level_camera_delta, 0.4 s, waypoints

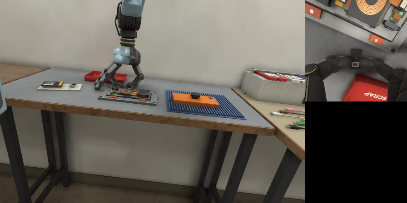R -99 249 763, -2 100 -1, -95 -2 -30, 14, tips 0 -21 158, 30 116 164, 0 17 160, -30 117 164. Camera 254, 4 37 93, 100 -10 0

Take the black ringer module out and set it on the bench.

R500501500500500500498t500501499i500502498m500499500r500502499
